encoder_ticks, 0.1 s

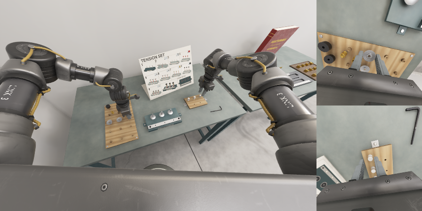R joints 89 14 -128 40 -62 27 14, 677 -307 57, 0 0 -100, -94 -33 0, 29. L joints 93 27 -120 108 -61 -6 98, 474 207 49, 0 -1 -100, -94 -33 0, 36. Torso joints 809. Base. Camera 124 3 645, 59 2 -81, 3 -100 0
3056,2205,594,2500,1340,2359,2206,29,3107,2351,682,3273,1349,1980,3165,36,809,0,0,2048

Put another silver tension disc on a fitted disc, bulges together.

3055,2203,591,2494,1341,2364,2203,29,3131,2286,706,3258,1326,2019,3220,0,808,0,0,2048
